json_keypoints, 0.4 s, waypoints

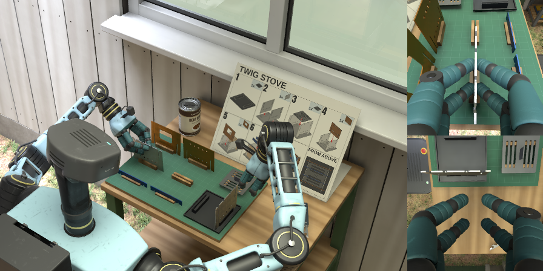R 543 -162 157, 0 26 -97, 100 0 0, 15, tips 19 -16 131, 19 16 131, -19 16 131, -19 -16 131. L 560 231 81, 3 -79 -61, -100 -1 -4, 0, tips 19 7 131, 19 -6 131, -19 -7 131, -19 7 131. Base. Camera -581 -732 1415, 63 41 -65, 56 -83 2
{"right": {"points": [543.2, -193.5, 272.6, 525.5, -162.5, 156.7, 560.6, -162.4, 156.7], "thumb": [18.6, -15.6, 131.4], "index": [18.6, 15.7, 131.1], "middle": [-18.6, 15.6, 131.3], "ring": [-18.6, -15.8, 130.9]}, "left": {"points": [556.6, 325.7, 154.5, 550.5, 230.7, 80.8, 570.4, 230.9, 81.6], "thumb": [18.6, 7.1, 130.9], "index": [18.6, -6.2, 131.2], "middle": [-18.6, -6.7, 131.3], "ring": [-18.6, 6.6, 131.3]}, "base": [0.0, 0.0, 0.000]}

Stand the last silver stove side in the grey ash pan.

{"right": {"points": [543.2, -194.0, 273.3, 525.4, -163.0, 157.4, 560.6, -162.9, 157.4], "thumb": [18.6, -16.1, 130.4], "middle": [-18.6, 16.7, 131.3], "ring": [-18.6, -16.2, 130.9]}, "left": {"points": [555.1, 325.7, 164.8, 549.4, 231.1, 90.6, 569.4, 231.3, 91.5], "thumb": [18.6, -13.6, 118.0], "index": [18.6, 24.7, 109.4], "middle": [-18.6, 25.3, 108.3], "ring": [-18.6, -25.2, 108.5]}, "base": [0.0, -0.1, 0.000]}
